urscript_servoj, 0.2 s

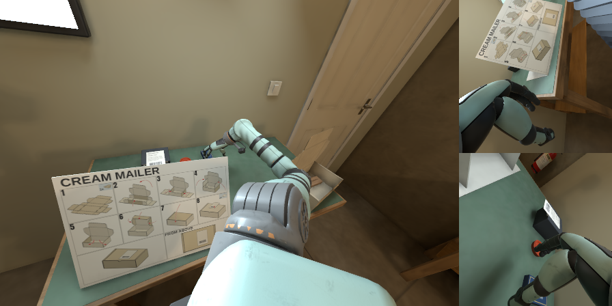R joints -25 54 49 97 112 -87 -31, 279 -622 94, 8 -17 -98, 91 42 1, 79, tips 13 -7 104, 18 85 106, 3 85 105. L joints 38 52 -26 118 104 -82 -18, 438 134 115, 22 -8 -97, -1 100 -9, 41, tips 12 -12 105, 18 -67 105, 3 -66 105. Torso joints 233. Base. Head -72 36. Camera 92 -85 570, 17 -77 -61, -94 -32 13
servoj([-0.4400, 0.9344, 0.8539, 1.6892, 1.9525, -1.5169, -0.5400]) # right
rq_move(5) # right
set_thumb([0.013, -0.007, 0.104]) # right
set_index([0.018, 0.085, 0.106]) # right
set_middle([0.003, 0.085, 0.105]) # right
servoj([0.6631, 0.9018, -0.4598, 2.0599, 1.8174, -1.4312, -0.3075]) # left
rq_move(124) # left
set_thumb([0.012, -0.012, 0.105]) # left
set_index([0.018, -0.067, 0.105]) # left
set_middle([0.003, -0.066, 0.105]) # left
set_torso([0.233])
set_base([0.000, 0.000, 0.0000])
set_head([-1.2492, 0.6209])

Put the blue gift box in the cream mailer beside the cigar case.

servoj([-0.2465, 1.0259, 0.7446, 1.4025, 2.0449, -1.6116, -0.7834]) # right
rq_move(4) # right
set_middle([0.003, 0.086, 0.105]) # right
servoj([0.6657, 0.9040, -0.4589, 2.0622, 1.8200, -1.4324, -0.3043]) # left
set_thumb([0.013, -0.013, 0.105]) # left
set_middle([0.003, -0.067, 0.105]) # left
set_torso([0.231])
set_base([0.000, 0.000, 0.0002])
set_head([-1.2467, 0.6211])
